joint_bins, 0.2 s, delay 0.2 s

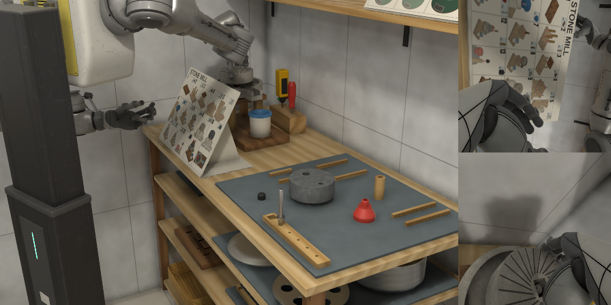R joints 66 7 -60 59 36 -60 41, 784 103 1030, 1 -2 -100, 92 40 0, 104, tips 8 -16 130, 26 123 128, 7 124 130, -12 121 127. L joints -40 16 -16 131 103 -37 40, 301 65 1029, 21 -85 49, -84 11 53, 29, tips 15 -28 134, 26 -73 135, 6 -74 135, -11 -44 71. Torso joints 886. Base. Camera -758 -1212 1520, 70 61 -37, 65 -76 -3

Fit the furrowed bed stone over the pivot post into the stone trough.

127 127 127 125 128 131 127 255 128 128 128 128 128 128 128 128 128 128 128 128 128 128 128 128 128 128 128 72 128 128 128 128 128 128 128 128 128 128 128 128 128 128 128 128
